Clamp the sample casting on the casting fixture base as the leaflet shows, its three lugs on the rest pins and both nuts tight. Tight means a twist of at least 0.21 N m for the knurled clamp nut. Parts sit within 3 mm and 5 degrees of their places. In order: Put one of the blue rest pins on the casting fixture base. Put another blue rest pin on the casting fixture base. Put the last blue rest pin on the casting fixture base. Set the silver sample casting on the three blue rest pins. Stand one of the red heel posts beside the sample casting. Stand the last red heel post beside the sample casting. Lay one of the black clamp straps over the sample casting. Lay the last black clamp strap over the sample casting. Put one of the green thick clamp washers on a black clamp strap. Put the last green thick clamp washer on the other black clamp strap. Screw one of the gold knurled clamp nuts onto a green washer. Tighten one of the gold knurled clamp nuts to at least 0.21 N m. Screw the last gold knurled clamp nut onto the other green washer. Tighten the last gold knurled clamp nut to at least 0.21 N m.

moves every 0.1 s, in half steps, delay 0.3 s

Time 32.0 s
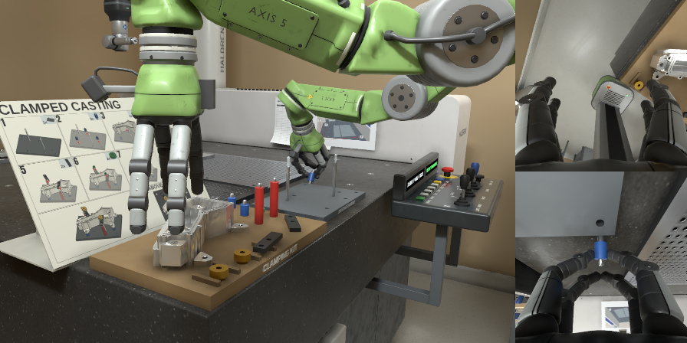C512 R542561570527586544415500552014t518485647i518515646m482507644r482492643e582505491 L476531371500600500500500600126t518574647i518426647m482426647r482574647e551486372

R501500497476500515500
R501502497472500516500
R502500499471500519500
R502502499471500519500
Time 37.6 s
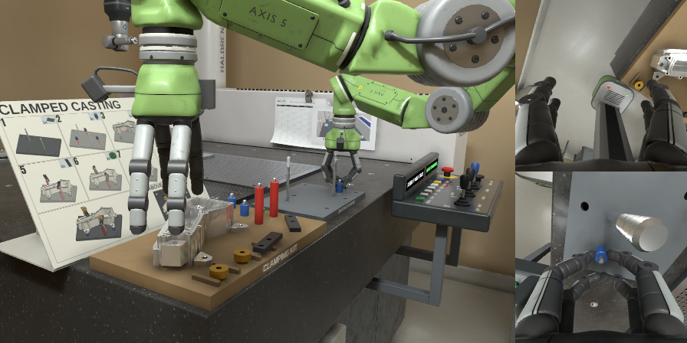C512 R556564544501600506403499523013t518486646i518515646m482505642r482494643e602510479 L476531371500600500500500600126t518574647i518426647m482426647r482574647e551486372

Rt500499500i500502500m500501500r500498500
Rt500498500i500502500m500502500r500498500
Rt500494500i500505500m500509502r500492502
Rt500495500m500512502r500490502
Rt500497500i500502500m500511503r500491503
Ri500501500m500508502r500494502
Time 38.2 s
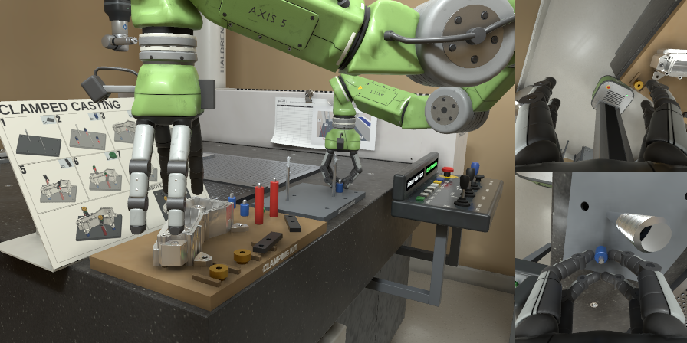C512 R556564544501600506403499523021t518482646i518519646m482509643r482489644e602510479 L476531371500600500500500600126t518574647i518426647m482426647r482574647e551486372

R502488499r500496501
R502474499
R502454499
R502436499
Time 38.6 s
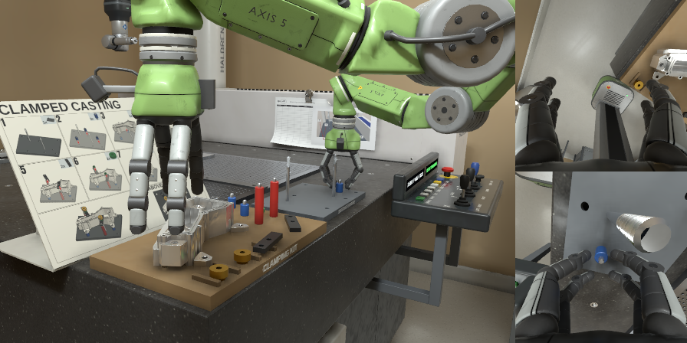C512 R557564544501600506403500523027t518479646i518521646m482520646r482481646e602510479 L476531371500600500500500600126t518574647i518426647m482426647r482574647e551486372

R502434499
R502442499
R500456500
R502472499499500498500
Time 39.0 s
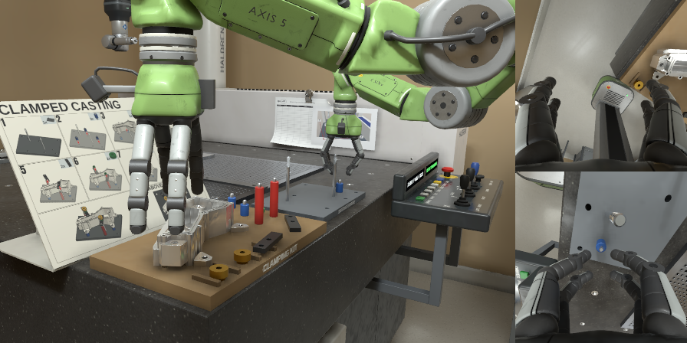C512 R557553544500600506403499523027t518479646i518522646m482521646r482479646e601508480 L476531371500600500500500600126t518574647i518426647m482426647r482574647e551486372

R502486499
R502494499
hold
R502498499
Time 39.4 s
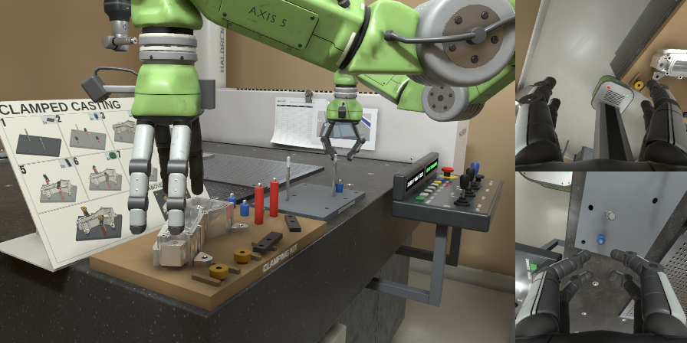C512 R557544544501600506403500523027t518479646i518522646m482521646r482479646e600504481 L476531371500600500500500600126t518574647i518426647m482426647r482574647e551486372

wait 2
R502498499
B499502500
B499505500
B498507500
B498508500
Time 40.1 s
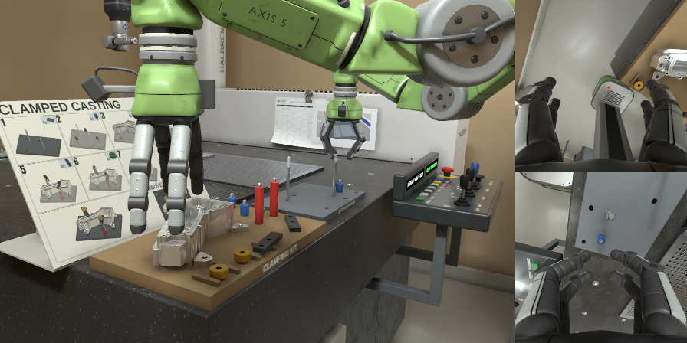C512 R556544544501600506403500523027t518479646i518522646m482521646r482479646e600504481 L476531371500600500500500600126t518574647i518426647m482426647r482574647e551486372

B498508500
B498507500
B498505500
B499503500
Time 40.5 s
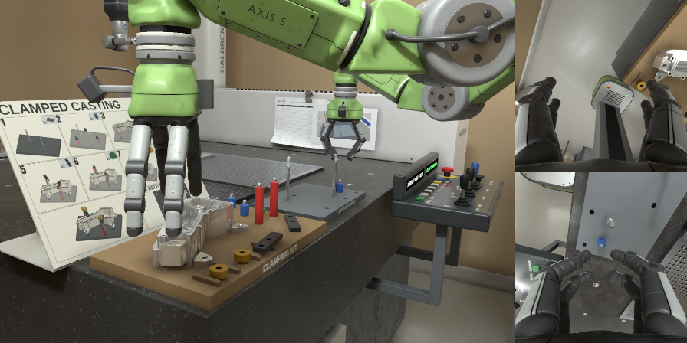C512 R556544541501600506403500523027t518479646i518522646m482521646r482479646e600504479 L476531368500600500500500600126t518574647i518426647m482426647r482574647e551486369

hold
hold
B500501500
hold
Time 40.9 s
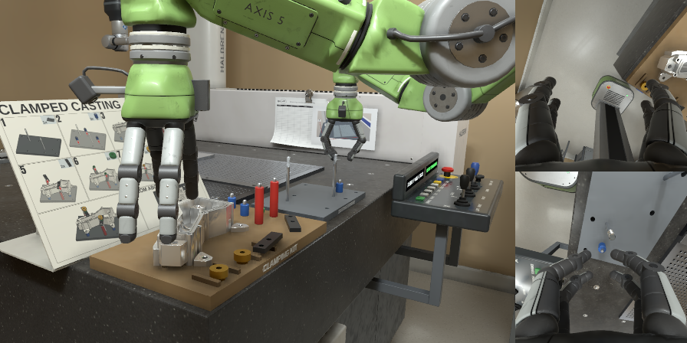C512 R556544538501600506403500523027t518479646i518522646m482521646r482479646e599504476 L475531365500600501500499600126t518574647i518426647m482426647r482574647e551486367

B499501500
B499502500
hold
B499502500
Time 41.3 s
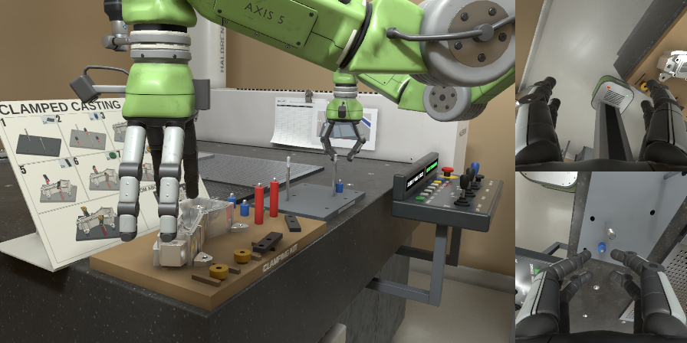C512 R556544539501600506403500523027t518479646i518522646m482521646r482479646e599504476 L475531366500600500500500600126t518574647i518426647m482426647r482574647e550486367

B499503500
B499504500
B499503500
B499503500
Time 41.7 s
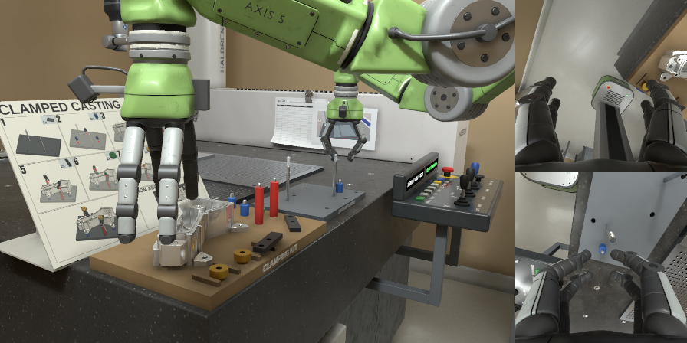C512 R556544538501600506403500523027t518479646i518522646m482521646r482479646e599504475 L475531364500600500500500600126t518574647i518426647m482426647r482574647e551486366

B499504500
B499504500
B499504500
B499505500
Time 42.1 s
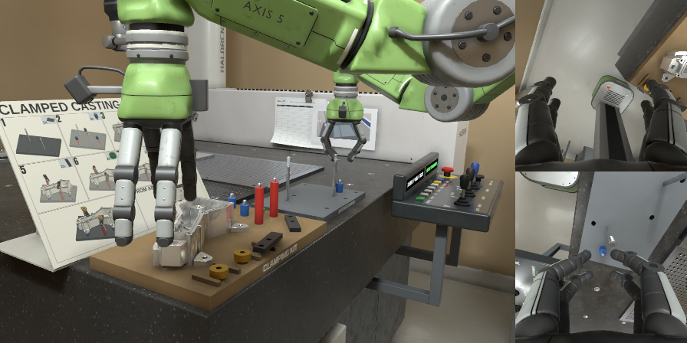C512 R555544536501600506403500523027t518479646i518522646m482521646r482479646e599504473 L475531363500600500500500600126t518574647i518426647m482426647r482574647e550486364

B498505500
B498505500
B499505500
Ri500499500 B499505500
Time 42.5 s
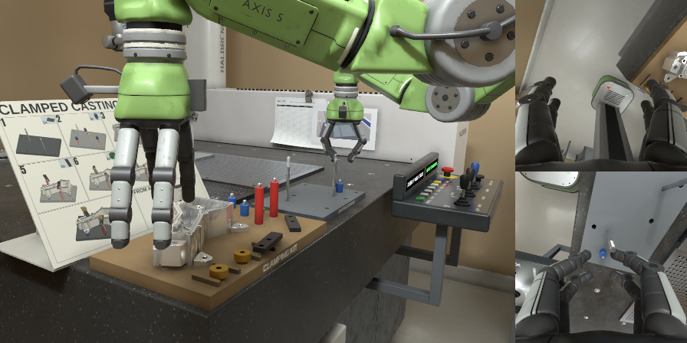C512 R555544534501600506403500523027t518479646i518522646m482521646r482479646e599504471 L475531361500600500500500600126t518574647i518426647m482426647r482574647e550486362

B498505501
Ri500496499 B498505500
Ri500494499 B499505500
B499505500
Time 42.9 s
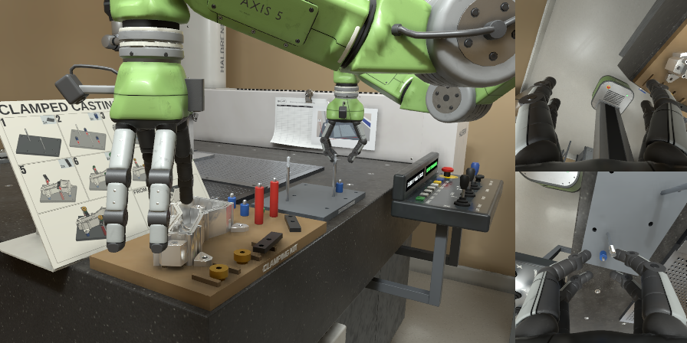C512 R555544533501600506403500523030t518479646i518525647m482521646r482479646e598504469 L474530359500600500500500600126t518574647i518426647m482426647r482574647e550486360

Ri500492498 B498505500
B498505500
B498505500
Ri500501500 B499505500
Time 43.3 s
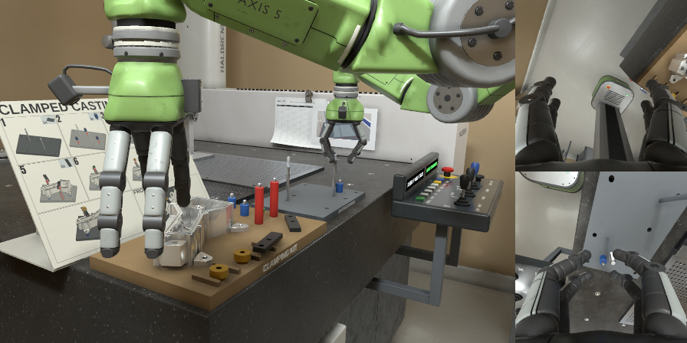C512 R554544529501600506403500523030t518479646i518524647m482521646r482479646e598504467 L474531356500600500500500600126t518574647i518426647m482426647r482574647e549486358

Ri500503501 B499505500
B499505500
B498504500
B498504500
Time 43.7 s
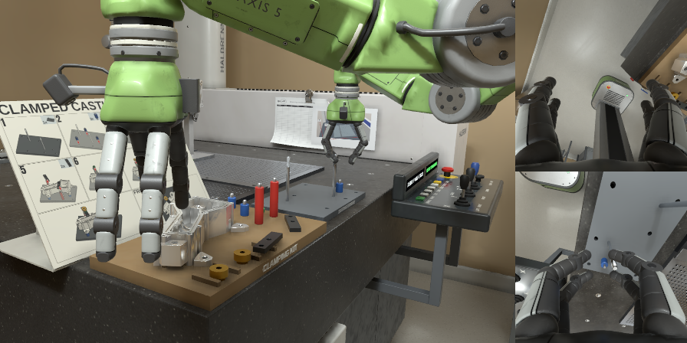C512 R554544527501600506403500523024t518479646i518518646m482521646r482479646e598504465 L474530354500600500500500600126t518574647i518426647m482426647r482574647e549486355

B499504500
B499504500
B499504500
B499504500
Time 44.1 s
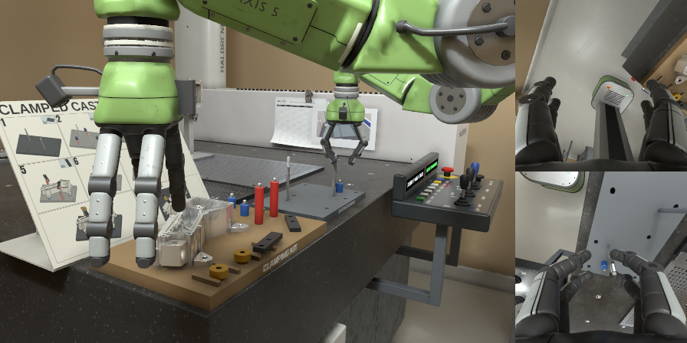C512 R554544525501600506403500523027t518479646i518521647m482521646r482479646e598504462 L474531352500600500500500600126t518574647i518426647m482426647r482574647e549486353

B499503500
B499503500
B499503501
B499503501
